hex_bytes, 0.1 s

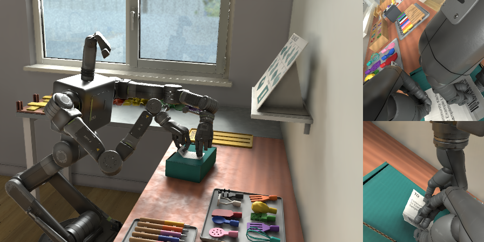R 32 633 1586, 18 98 -6, 92 -18 -34, 6, tips 15 35 124, 24 55 125, 6 56 125, -10 43 57, -22 42 51. L 105 642 1550, 0 100 -1, 19 1 98, 0, tips 14 -43 123, 19 -50 125, 5 -47 123, -10 -43 56, -22 -42 51. Base. Camera 731, 1 30 95, 100 -4 0

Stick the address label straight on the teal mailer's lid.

8027E48048927E8801C7C8008008008027F380C80080080080080080080C7F182C7F97FF805800800800FFD800800800800800800800800800800800800800800800800800800
